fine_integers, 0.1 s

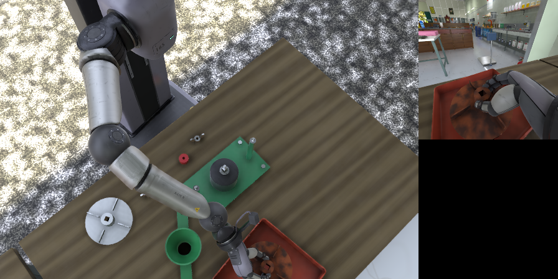R 721 -268 78, 58 46 -67, 62 -79 0, 27, tips 13 19 104, 20 59 105, 6 58 105, -8 36 47. Base. Camera 669 -425 1139, -25 28 -93, 74 67 0
72132,-26762,7821,-25072,-8662,-11147,2676,1297,1931,10448,1981,5904,10519,559,5830,10486,-815,3553,4690,0,0,0

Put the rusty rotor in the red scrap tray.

72088,-26702,6998,-25070,-8659,-11151,1189,1697,5308,9030,1786,4208,9990,477,4286,9871,-813,3556,4683,-4,1,0
